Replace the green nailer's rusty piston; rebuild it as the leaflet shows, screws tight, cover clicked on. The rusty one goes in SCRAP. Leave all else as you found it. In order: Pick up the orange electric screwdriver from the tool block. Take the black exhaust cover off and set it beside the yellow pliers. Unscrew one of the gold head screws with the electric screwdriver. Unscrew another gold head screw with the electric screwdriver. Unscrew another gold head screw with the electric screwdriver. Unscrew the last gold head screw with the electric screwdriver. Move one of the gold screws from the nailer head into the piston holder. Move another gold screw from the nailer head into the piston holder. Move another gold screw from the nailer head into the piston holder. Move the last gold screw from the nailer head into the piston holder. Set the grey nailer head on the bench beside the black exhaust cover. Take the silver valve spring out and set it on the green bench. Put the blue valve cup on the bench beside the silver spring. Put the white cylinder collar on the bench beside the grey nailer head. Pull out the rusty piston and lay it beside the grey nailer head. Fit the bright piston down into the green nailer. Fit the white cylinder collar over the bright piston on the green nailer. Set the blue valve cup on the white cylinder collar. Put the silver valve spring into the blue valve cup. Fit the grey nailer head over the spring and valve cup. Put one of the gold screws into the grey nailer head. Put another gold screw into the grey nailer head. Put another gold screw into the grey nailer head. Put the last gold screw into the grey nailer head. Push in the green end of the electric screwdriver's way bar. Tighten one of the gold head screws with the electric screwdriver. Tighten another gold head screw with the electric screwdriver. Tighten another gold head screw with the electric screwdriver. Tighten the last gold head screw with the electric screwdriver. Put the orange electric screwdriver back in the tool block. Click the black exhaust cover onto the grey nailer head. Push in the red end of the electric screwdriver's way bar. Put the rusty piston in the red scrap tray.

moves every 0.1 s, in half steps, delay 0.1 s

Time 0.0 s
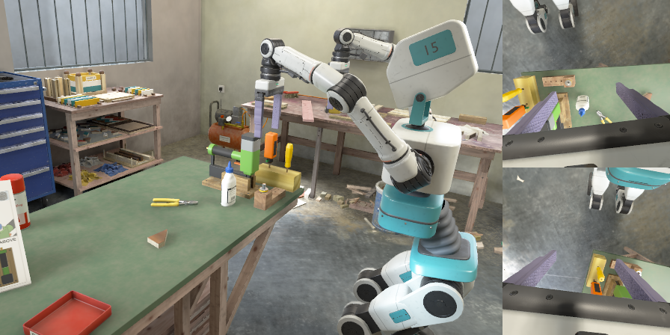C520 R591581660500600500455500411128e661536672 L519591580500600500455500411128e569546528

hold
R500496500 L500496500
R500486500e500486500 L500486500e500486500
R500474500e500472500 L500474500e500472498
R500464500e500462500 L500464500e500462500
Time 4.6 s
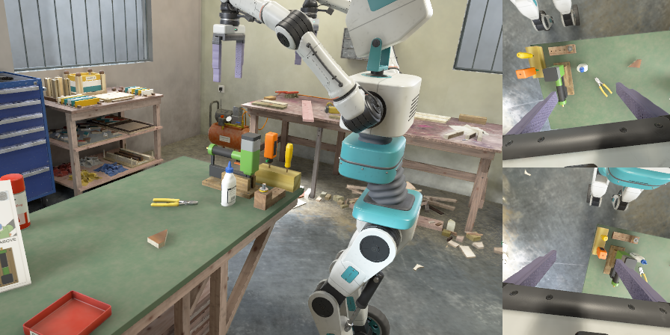C520 R558543680500600500452500412128e629498692 L484552604500600500452500412128e532508550

R470574487505502511460e494528541 L523552535500502500460e482518492
R461590483508502515460e486538549 L528568546e479522497
R460598481510502516500e477542547 L534574551500502500473e480522503
R460598479509502518500e477532531 L536576551e486516512
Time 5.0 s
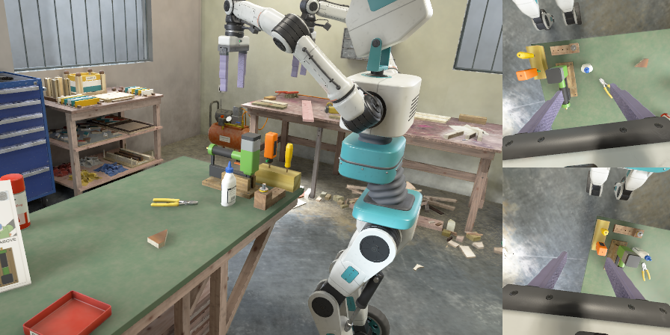C520 R552558678492600505451500413075e627504699 L489563611500600500452500412091e528511549

R458598480509502518500e478518512 L536576551502502500500e490514519
R458598480508502516500e473510501 L536576551502504500500e490514525
R460598479508502516500e466506494 L534576551e491516531
R460598481508500516500e460506488 L534576551500502500500e491518537
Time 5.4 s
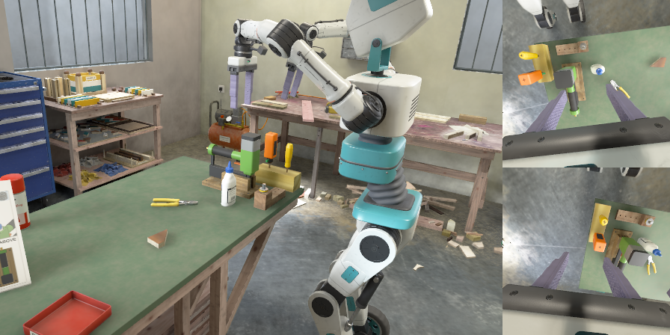C520 R543580673480597512450501414075e621509702 L497580622500600500450500413086e526515553

R460598481508500516500 L534574551e491522539
R460594481508502516500 L533572549502502500500e494520541
R467576486508502515500 L526558539
R477554491507502511500 L517540527502502500500
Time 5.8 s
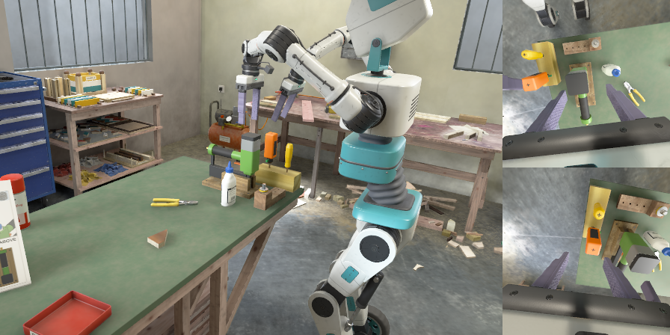C520 R534602669468593519449500414075e610510698 L504597634500600500449500414086e524519562

R489528497 L510518514
hold
R500498500 L500498500500500500500
R500498500
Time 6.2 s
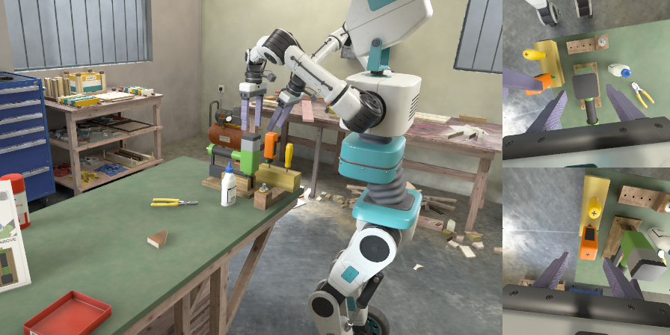C520 R531609667464591522448500415075e605511694 L507602637500600500448500415086e524521565

R498502500 L500504500500500500494
R495520503 L502524500
R489540507e476528510 L502542500
R484564508e462552520 L500546500
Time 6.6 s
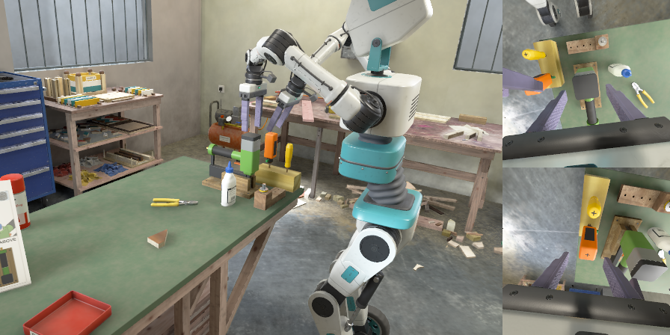C520 R530611667464591522448500415075e604512695 L507604637500600500448500415080e523522566

R480580509e456570528 L500538500
R483574506e462564520 L500522500
R491560504500498500500e473552515
R496548501e479548516
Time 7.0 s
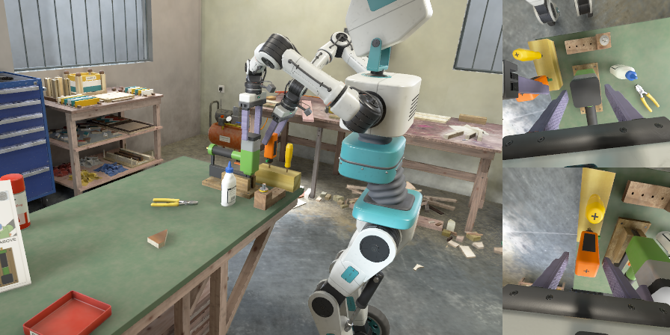C520 R527626669465591522448500415075e595525699 L507612637500600500448500415080e522525566

R500538500e486536512
R500522500
hold
hold
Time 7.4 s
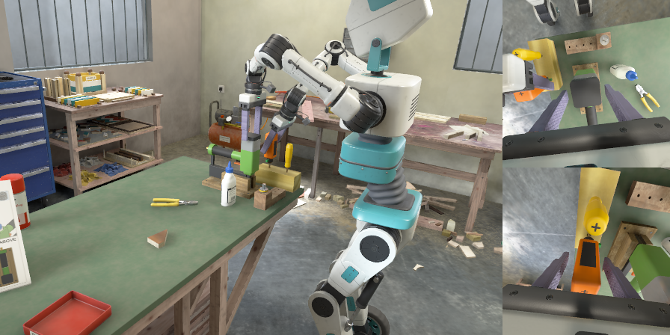C520 R526635669464591522449500414075e592532701 L507613637500600500448500415080e522525566

R500500500500500500460 L500500500500500500467
R500500500500500500460
R500500500500500500460 L500500500
R502500500500500500460
hold
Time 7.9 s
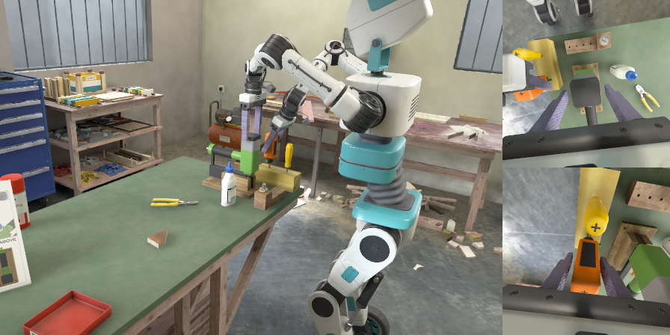C520 R526635669464591522449500414047e592532701 L507612637500600500448500415080e522525566

R500500500
R500498500500500500490 L500498500500500500490
R500484500500500500490 L500488500500500500490
R500466500500500500490 L500474500500500500490
